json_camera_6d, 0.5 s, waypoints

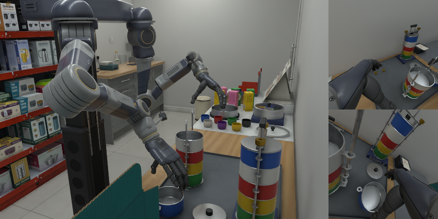R 16 222 861, 3 95 31, 79 17 -59, 96, tips 15 -18 119, 21 112 121, 4 112 123, -12 112 118, -29 110 99. L 180 -24 1121, -24 95 -19, -87 -12 49, 96, tips 15 18 120, 21 -111 121, 4 -112 122, -12 -112 118, -28 -107 100. Base. Camera 575, -2 -96 -29
{"right": {"position": [0.016, 0.222, 0.861], "rotation": [0.616, -0.259, 0.744, 0.787, 0.168, -0.594], "gripper": 0.096, "thumb": [0.015, -0.018, 0.119], "index": [0.021, 0.112, 0.121], "middle": [0.004, 0.112, 0.123], "ring": [-0.012, 0.112, 0.118], "little": [-0.029, 0.110, 0.099]}, "left": {"position": [0.180, -0.024, 1.121], "rotation": [-0.439, -0.284, -0.852, -0.865, -0.123, 0.486], "gripper": 0.096, "thumb": [0.015, 0.018, 0.120], "index": [0.021, -0.111, 0.121], "middle": [0.004, -0.112, 0.122], "ring": [-0.012, -0.112, 0.118], "little": [-0.028, -0.107, 0.100]}, "base": [0.000, 0.000, 0.000]}

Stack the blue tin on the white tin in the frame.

{"right": {"position": [0.015, 0.231, 0.864], "rotation": [0.623, -0.238, 0.745, 0.782, 0.159, -0.602], "gripper": 0.096, "thumb": [0.015, -0.017, 0.120], "index": [0.021, 0.112, 0.121], "middle": [0.004, 0.111, 0.122], "ring": [-0.012, 0.112, 0.119], "little": [-0.029, 0.110, 0.099]}, "left": {"position": [0.258, -0.055, 1.163], "rotation": [-0.474, -0.508, -0.719, -0.813, -0.062, 0.579], "gripper": 0.096, "thumb": [0.016, 0.019, 0.119], "index": [0.021, -0.112, 0.122], "middle": [0.004, -0.112, 0.122], "ring": [-0.012, -0.112, 0.118], "little": [-0.029, -0.110, 0.098]}, "base": [0.000, 0.000, 0.000]}
